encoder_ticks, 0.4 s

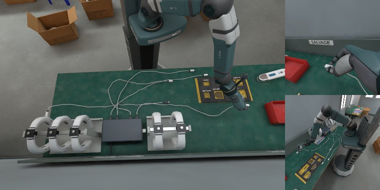R joints -25 53 100 -31 61, 664 317 189, 25 70 -67, 94 -34 0, 1, tips 15 36 124, 16 57 126, 6 45 63. Torso joints 716. Base. Camera 669 -268 989, -32 9 -94, 36 93 -3
1768,2655,3188,1691,2745,1,15,36,124,16,57,126,6,45,63,716,0,0,2048

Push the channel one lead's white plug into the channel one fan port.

1813,2587,3381,1564,2747,0,18,55,116,20,36,117,6,45,63,716,0,0,2048
